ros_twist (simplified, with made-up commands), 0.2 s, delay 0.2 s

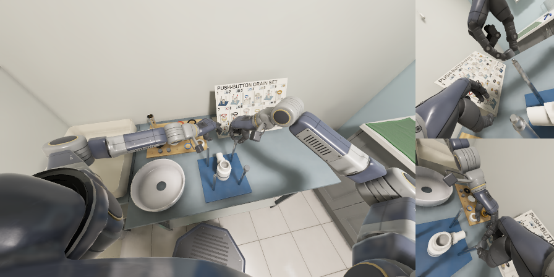R 483 -19 204, 0 0 -100, 47 88 0, 6, tips 15 32 123, 16 62 124, 7 45 63, -10 43 56, -22 42 51. L 543 85 132, 33 -26 -91, -71 56 -42, 34, tips 15 -22 124, 24 -71 126, 6 -72 126, -10 -40 66, -21 -39 59. Base. Head 13 52. Camera 108 18 664, 60 14 -79, 23 -97 0

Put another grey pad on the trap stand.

right_twist: {linear: {x: 0.000, y: 0.001, z: -0.019}, angular: {x: 0.00, y: 0.00, z: 0.00}}
right_gripper: {position: 0.000}
right_thumb: {thumb_x: 0.000, thumb_y: 0.000, thumb_z: 0.000}
right_index: {index_x: 0.000, index_y: 0.000, index_z: 0.000}
right_middle: {middle_x: 0.000, middle_y: 0.000, middle_z: 0.000}
right_ring: {ring_x: 0.000, ring_y: 0.000, ring_z: 0.000}
right_little: {little_x: 0.000, little_y: 0.000, little_z: 0.000}
left_twist: {linear: {x: 0.000, y: 0.000, z: 0.000}, angular: {x: 0.00, y: 0.00, z: 0.00}}
left_gripper: {position: 0.034}
left_thumb: {thumb_x: 0.000, thumb_y: 0.000, thumb_z: 0.000}
left_index: {index_x: 0.000, index_y: 0.000, index_z: 0.000}
left_middle: {middle_x: 0.000, middle_y: 0.000, middle_z: 0.000}
left_ring: {ring_x: 0.000, ring_y: 0.000, ring_z: 0.000}
left_little: {little_x: 0.000, little_y: 0.000, little_z: 0.000}
cmd_vel: {linear: {x: 0.000, y: 0.000}, angular: {z: 0.00}}
head: {pan: 0.00, tilt: 0.00}
